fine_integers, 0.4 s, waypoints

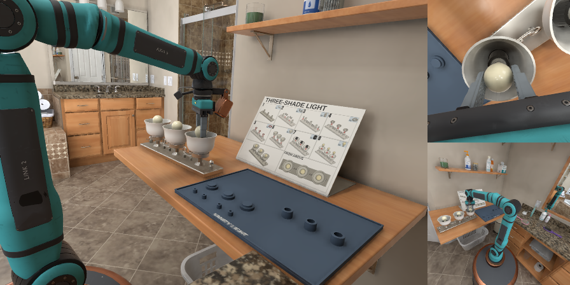R 502 267 943, 0 0 -100, -7 100 0, 43. Base. Camera 299 -630 1156, 26 93 -26, 96 -26 5
50218,26715,94325,-1075,31392,21,4288,0,0,0

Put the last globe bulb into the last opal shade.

50239,26584,93990,14467,27881,-7,3290,5,-2,0
